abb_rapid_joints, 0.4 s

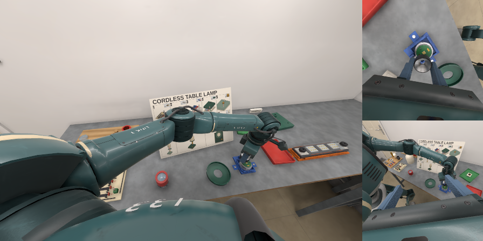R joints -23 69 59 134 -45 76 -34, 288 -244 396, 28 84 -47, 96 -29 6, 110. L joints 73 -13 -87 48 -106 84 -46, 497 -110 67, 0 0 -100, -96 29 0, 41. Torso joints 382. Base. Head 24 42. Camera 106 34 557, 68 30 -67, 41 -91 0
T_ROB_R: MoveAbsJ [-22.8,68.6,59.4,133.6,-45.3,76.2,-34.3], vmax, fine, tool0;
T_ROB_R: g_MoveTo 110.0;
T_ROB_L: MoveAbsJ [73.4,-12.5,-87.4,47.9,-106.1,83.5,-46.2], vmax, fine, tool0;
T_ROB_L: g_MoveTo 41.1;
Set_torso [382.2];
Set_base [0.0,0.0,0.0];
Set_head [24.0,42.0];

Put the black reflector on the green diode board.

T_ROB_L: MoveAbsJ [72.8,-16.2,-87.8,43.4,-106.3,82.7,-46.8], vmax, fine, tool0;
T_ROB_L: g_MoveTo 36.4;
Set_base [-0.1,0.0,0.0];
